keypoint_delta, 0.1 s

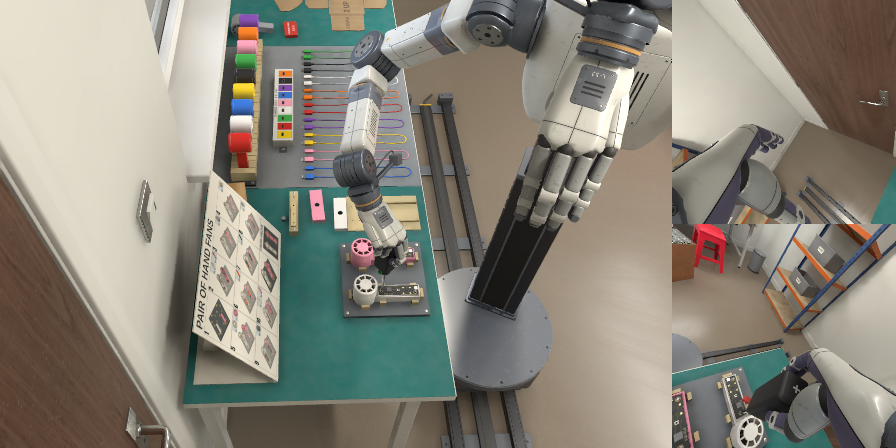R 143 1122 768, 2 100 1, 64 -1 -77, 36, tips 18 20 124, 22 70 125, 6 71 125, -10 43 55, -22 41 51. L 242 508 453, 0 100 0, 41 0 91, 96, tips 15 12 123, 21 -106 124, 4 -106 125, -13 -107 122, -28 -104 102. Base. Camera 1342, 2 80 60, 100 -2 0

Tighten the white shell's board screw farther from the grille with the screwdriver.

R502500501505500485494500516t513537486i499483495m499484494r500500500l501499501 L500500500 B500500500
